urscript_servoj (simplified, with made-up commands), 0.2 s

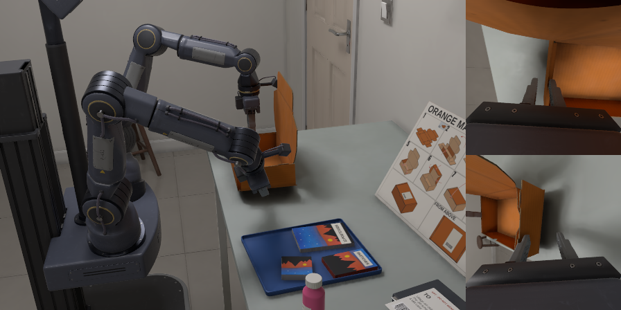R joints 16 10 1 102 25 60 -33, 456 -230 73, 27 60 -75, 15 -80 -58, 51. L joints -21 29 -3 80 -17 77 20, 497 124 78, 1 -1 -100, -4 -100 1, 21. Torso joints 268. Base. Camera 237 -1474 733, 11 90 -42, 99 -15 -6
right: servoj([0.2759, 0.1714, 0.0091, 1.7718, 0.4371, 1.0473, -0.5751])
right: rq_move(138)
left: servoj([-0.3658, 0.5081, -0.0532, 1.3916, -0.3034, 1.3500, 0.3561])
left: rq_move(205)
set_torso([0.268])
set_base([0.000, 0.000, 0.0000])

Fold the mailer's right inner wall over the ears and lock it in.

right: servoj([0.2513, 0.1411, 0.0651, 1.8567, 0.5697, 0.9337, -0.6716])
right: rq_move(137)
left: servoj([-0.3664, 0.5207, -0.0592, 1.4162, -0.3143, 1.3220, 0.3672])
left: rq_move(204)
set_torso([0.267])
set_base([0.000, 0.000, -0.0001])
